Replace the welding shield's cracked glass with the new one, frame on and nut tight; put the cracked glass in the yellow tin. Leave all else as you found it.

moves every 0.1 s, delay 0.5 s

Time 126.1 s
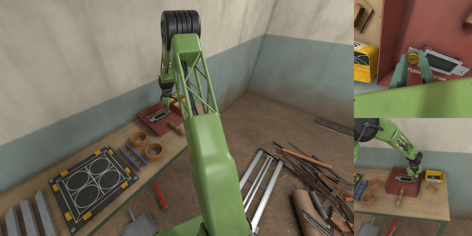C539 R483673478500600500475501403025e504525401

R500500500501540500500
R500500500500540501500
R500500500500540501500
R500500500500540500500
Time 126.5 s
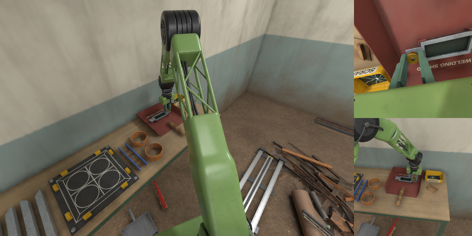C539 R483673478501600500424501435025e504525401

R500500500500540500500
R500500500500540500500
R500500500500540500500
R500500500500540500500
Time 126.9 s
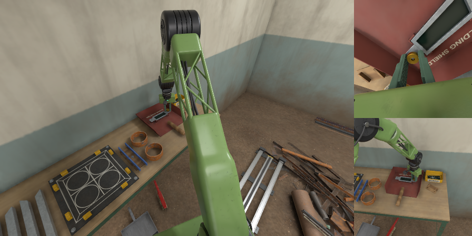C539 R483673478501600500400501490025e504525401

R500500500500540500500
R500500500501540500500
R500500500501540500500
R500500500500540500500
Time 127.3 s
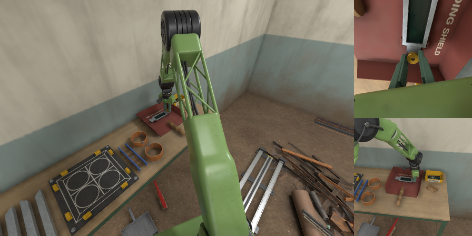C539 R483673478501600500409500542025e504525401

R500500500500540501500
R500500500500540501500
R500500500500540500500
R500500500500540500500
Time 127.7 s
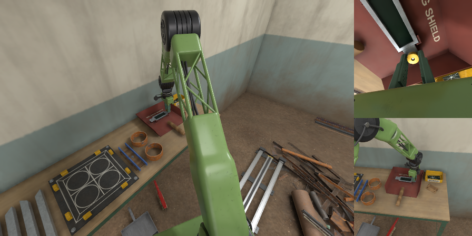C539 R483673478501600500456500590025e504525401

R500500500500540500500
R500500500500540500500
R500500500500540500500
R500500500500538500510
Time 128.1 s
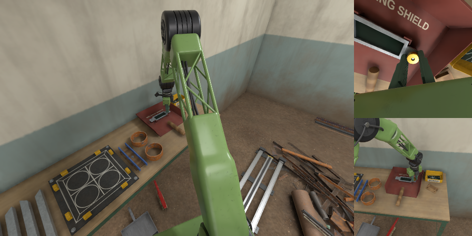C539 R483673478500600500515500599025e504525401

R500500500500524500508
hold
hold
hold
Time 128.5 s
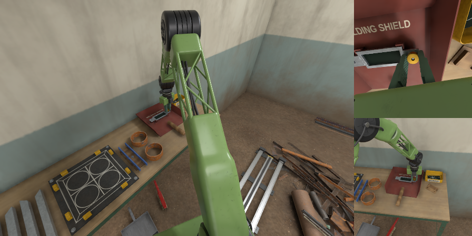C539 R483673478500600500569500573025e504525401

hold
R500500500500483500500
R500500500500466500500
R500500500500460500500
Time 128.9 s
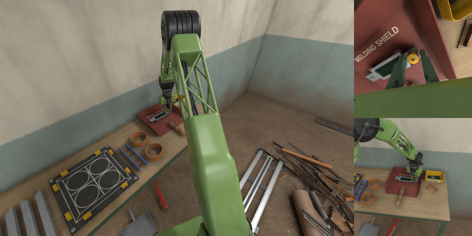C539 R483673478500600500590500543033e504525401

R500500500500460500500
R500500500500460500500
R500500500500460500500
R500500500500460500500
R500500500500460500500
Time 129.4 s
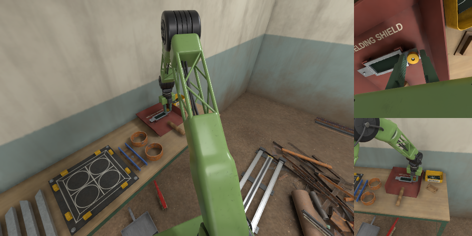C539 R483673478500600500576500564033e504525401

R500500500500460500500
R500500500500460500500
R500500500500460500500
R500500500500461500500
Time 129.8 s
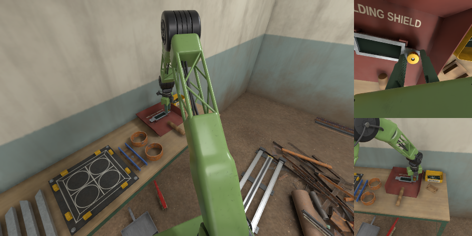C539 R483673478500600500526500597033e504525401

R500500500500461499500
R500500500500460499500
R500500500500460500500
R501500500500460500500
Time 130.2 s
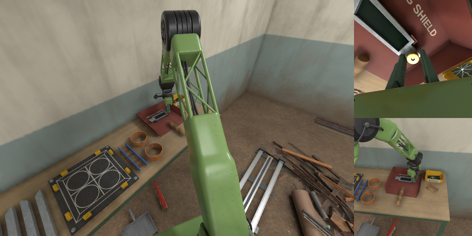C539 R483673478500600500466500594033e504525401

R500500500500460500500
R500500500500460500500
R500500501500460500500
R500500501500460500500
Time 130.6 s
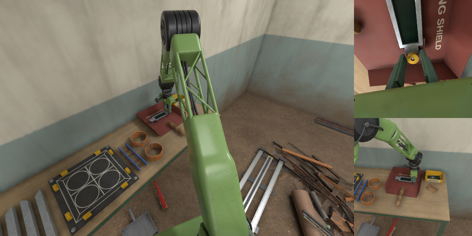C539 R483673478501600500419500558033e504525401

R500500500500460499500
R500500500500460499500
R500500500500460500500
R500500500499460500500
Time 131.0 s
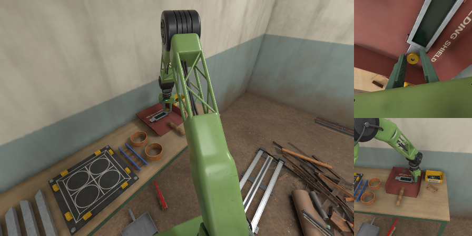C539 R483673478500600501400500509033e504525401

R500500500500460500500
R500500500500460500500
R500500500500460500500
R500500500500460500500
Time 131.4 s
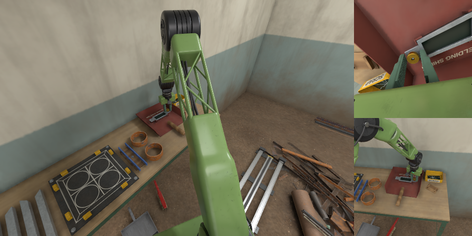C539 R483673478501600501417501444033e504525401

R500500500500460500500
R500500500500460499500
R500500500500460499500
R500500500500460500500
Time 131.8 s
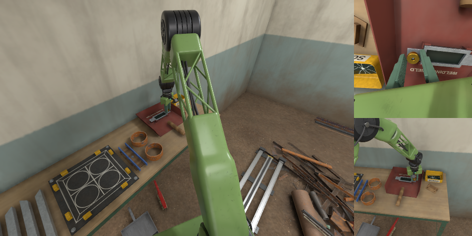C539 R483673478500600501464501407033e504525401

R500500500500461500500
R500500500500461500500
R500500500500460500500
R500500500500460500500
